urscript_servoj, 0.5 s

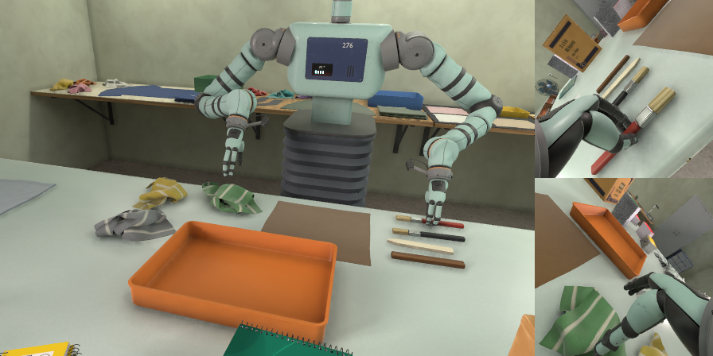R joints 6 47 -25 132 46 -95 76, 373 -240 117, 0 -1 -100, 100 0 0, 81, tips 13 -10 103, 18 89 104, 3 90 105. L joints -9 59 -29 120 25 -57 70, 322 321 12, 0 0 -100, -100 0 0, 9, tips 13 -28 104, 17 -50 105, 3 -50 105. Torso joints 297. Base. Camera 1283 77 470, -90 -22 -37, -25 97 3
servoj([0.1127, 0.8239, -0.4410, 2.3107, 0.7943, -1.6635, 1.3341]) # right
rq_move(0) # right
set_thumb([0.013, -0.010, 0.103]) # right
set_index([0.018, 0.089, 0.104]) # right
set_middle([0.003, 0.090, 0.105]) # right
servoj([-0.1531, 1.0273, -0.5148, 2.0955, 0.4348, -0.9917, 1.2191]) # left
rq_move(226) # left
set_thumb([0.013, -0.028, 0.104]) # left
set_index([0.017, -0.050, 0.105]) # left
set_middle([0.003, -0.050, 0.105]) # left
set_torso([0.297])
set_base([0.000, 0.000, 0.0000])

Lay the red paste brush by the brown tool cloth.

servoj([-0.1530, 1.0442, -0.4837, 2.1707, 0.4829, -1.0739, 1.2514]) # left
rq_move(255) # left
set_thumb([0.015, -0.043, 0.099]) # left
set_index([0.017, -0.040, 0.102]) # left
set_middle([0.004, -0.046, 0.103]) # left
set_base([0.000, 0.000, 0.0006])
